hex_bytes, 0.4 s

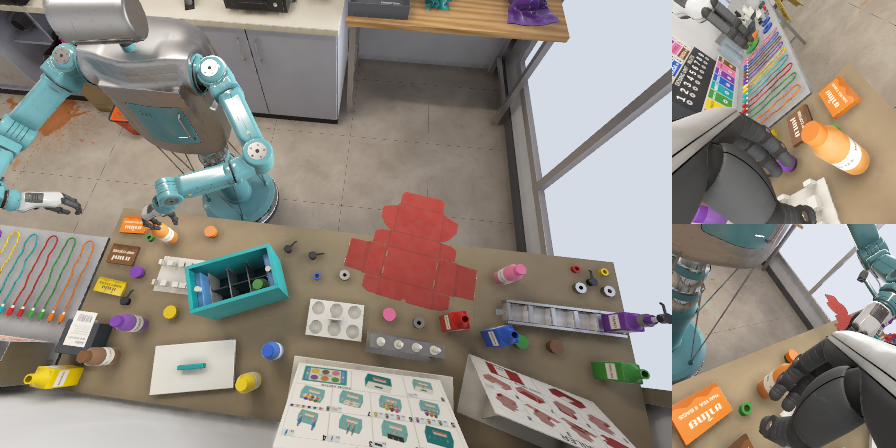R -904 944 439, 1 100 1, 97 -1 26, 16, tips 15 31 124, 21 62 125, 4 62 125. L -601 994 411, 1 99 -11, 99 1 13, 43, tips 15 -18 124, 21 -75 125, 4 -76 126. Base. Camera 1205, -1 93 38, 100 1 0

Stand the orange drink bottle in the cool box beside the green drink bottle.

800800800800800800D3F80080080080080080080080080097A46A90B8049199C88D6800800800800800800800800800800800800
